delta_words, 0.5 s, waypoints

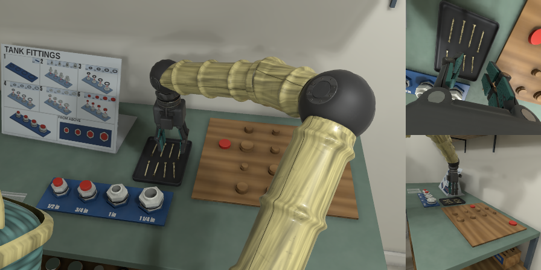R -98 770 815, 0 100 0, 99 0 -15, 52. Base. Camera 869, -1 67 74, 100 1 0

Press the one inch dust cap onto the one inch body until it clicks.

R right 141 down 39 away 73 tipaway 0 B500500500
